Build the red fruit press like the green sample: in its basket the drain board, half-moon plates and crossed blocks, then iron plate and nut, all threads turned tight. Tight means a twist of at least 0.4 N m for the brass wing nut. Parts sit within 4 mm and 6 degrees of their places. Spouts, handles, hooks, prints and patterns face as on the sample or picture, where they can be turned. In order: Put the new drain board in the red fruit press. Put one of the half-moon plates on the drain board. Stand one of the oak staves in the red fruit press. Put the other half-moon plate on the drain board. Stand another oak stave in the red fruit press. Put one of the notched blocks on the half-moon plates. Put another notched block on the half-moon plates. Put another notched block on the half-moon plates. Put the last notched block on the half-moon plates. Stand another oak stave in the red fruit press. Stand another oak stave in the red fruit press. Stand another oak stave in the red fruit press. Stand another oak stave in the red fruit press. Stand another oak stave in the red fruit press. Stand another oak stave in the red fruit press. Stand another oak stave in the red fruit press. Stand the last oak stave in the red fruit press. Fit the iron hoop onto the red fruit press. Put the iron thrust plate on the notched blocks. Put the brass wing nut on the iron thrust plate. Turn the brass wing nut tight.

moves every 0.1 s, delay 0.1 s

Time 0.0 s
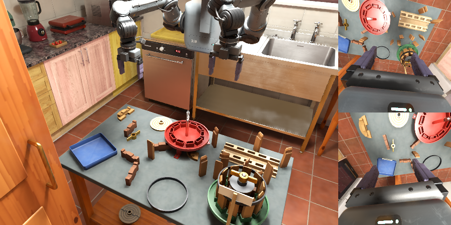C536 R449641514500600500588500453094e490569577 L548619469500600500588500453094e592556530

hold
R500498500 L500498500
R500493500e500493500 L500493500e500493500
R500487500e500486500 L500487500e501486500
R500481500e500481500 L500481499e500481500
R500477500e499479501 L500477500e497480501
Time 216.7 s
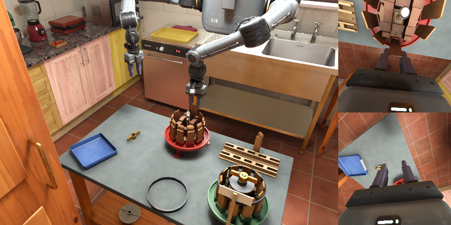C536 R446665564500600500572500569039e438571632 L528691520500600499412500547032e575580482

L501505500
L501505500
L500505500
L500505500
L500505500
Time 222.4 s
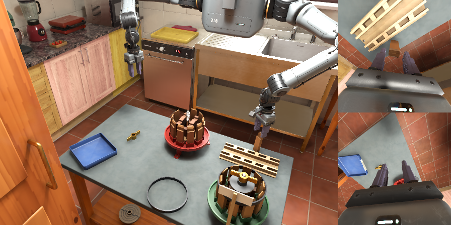C536 R446665564500600500572500569039e438571632 L607707486500600500470500595047e663589474

L500514500
L500508500
hold
hold
L500500499500500500460
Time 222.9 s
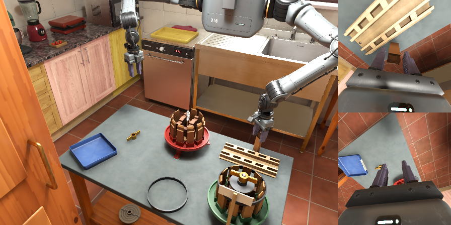C536 R446665564500600500572500569039e438571632 L607714486500600500470500595047e661593474

L500500499500500500460
L500500500500500500460
hold
L500500500500500500464
hold
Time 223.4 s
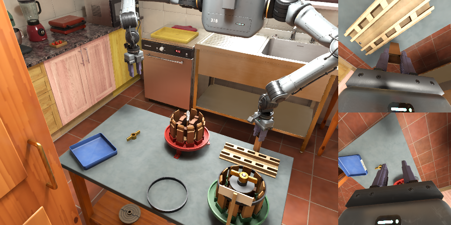C536 R446665564500600500572500569039e438571632 L607714486500600500470500595033e661593474

hold
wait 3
L497484501500502500500
L491468503500505500500
L479460508500511499500
L466460513500518499500e470485485
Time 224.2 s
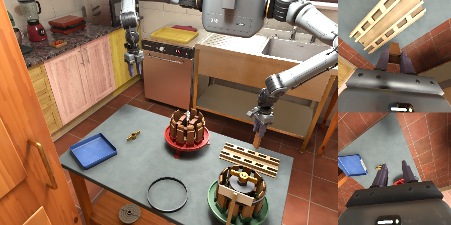C536 R447665564500600500572500569039e438571632 L604705487500600500475500597032e662590473

L457462516500523500500e458484482
L454465518500525500500
L453467519500525500500
L452467518500525500500
L452467518501526500500
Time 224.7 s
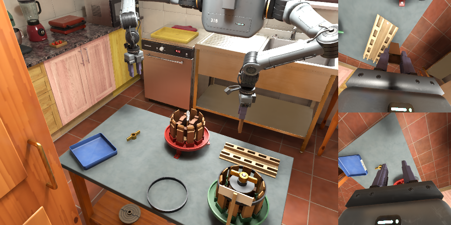C536 R446665564500600500572500569039e438571632 L580685497500600499519501598032e640582465

L452468519501526500500
L451471519500526500500e441480504
L449475520500527500500e440474508
L447479520500528500500e438471515
L445483520500529500500e442478519
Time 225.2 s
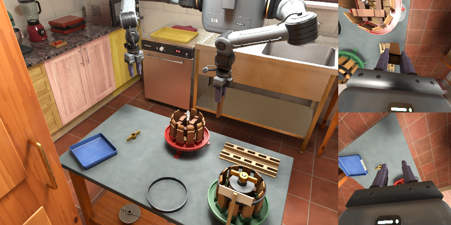C536 R446665564500600500572500569039e437571632 L553669507500600500565500576032e609571466

L445485521500529500500e449486521
L446485522500529501500e453489524
L447485521501529501500e456488527
L450488519501527500500
L462496514500521500500
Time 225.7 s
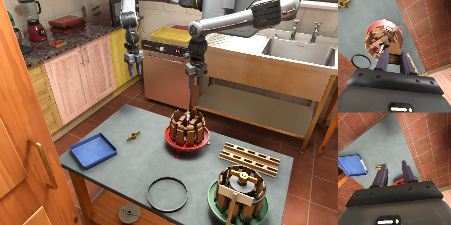C536 R446665564500600500572500569039e437571632 L523661519500600500595500530032e580562479

L476506509500513501500
L489519504500506501500
L497528501
L501532500e497525501
Re500502501 L501533500e497527501
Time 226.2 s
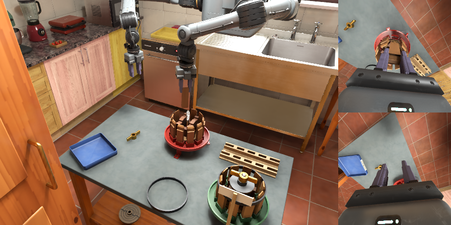C536 R446665564500600500572500569039e438571632 L514669522500600500599500514032e569565487

L501533500
L500531499
L500530500
L500527500
L500519500
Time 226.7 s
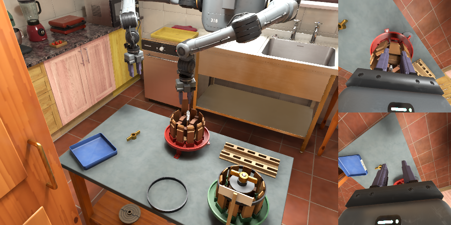C536 R446665564500600500572500569039e438572632 L514687522500600500599500514032e568578488

L500510500
L500504500
hold
hold
hold
hold
